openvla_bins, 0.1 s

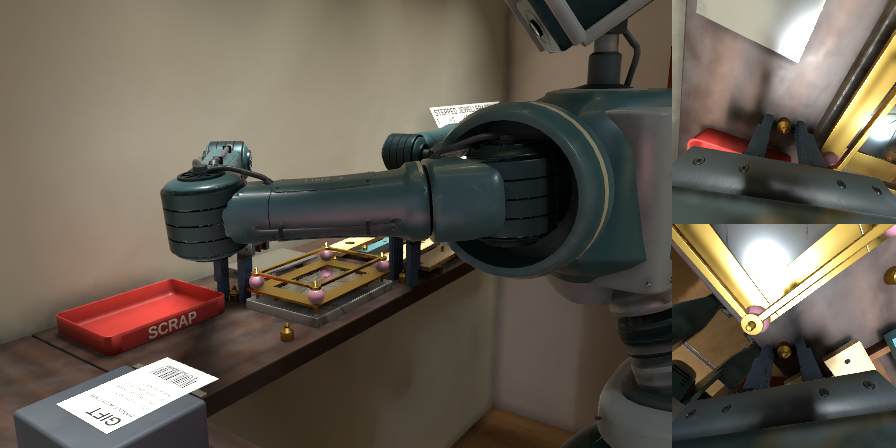R 116 87 1053, 2 97 23, -51 -19 84, 32. L -162 108 984, 1 97 23, 88 10 -47, 32. Base. Camera 1191, -2 -97 -23

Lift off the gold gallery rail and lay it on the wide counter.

128 123 127 128 128 128 73 128 123 127 128 128 128 73 128 128 128
